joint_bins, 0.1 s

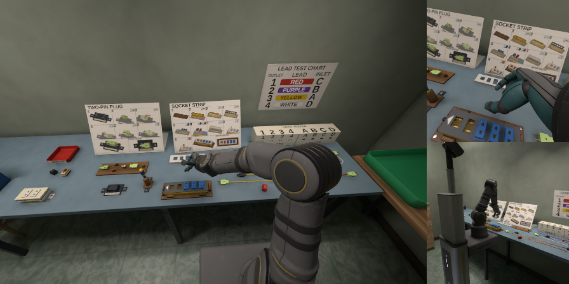R joints 20 22 47 123 44 -11 -7, 486 239 154, 8 58 -81, 99 -15 -1, 20, tips 13 17 105, 13 62 105, 5 36 63. Torso joints 527. Base. Camera 22 153 725, 73 -5 -68, -7 -100 0

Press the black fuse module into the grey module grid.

109 139 121 112 155 113 111 67 128 128 128 128 128 128 128 128 128 128 128 128 128
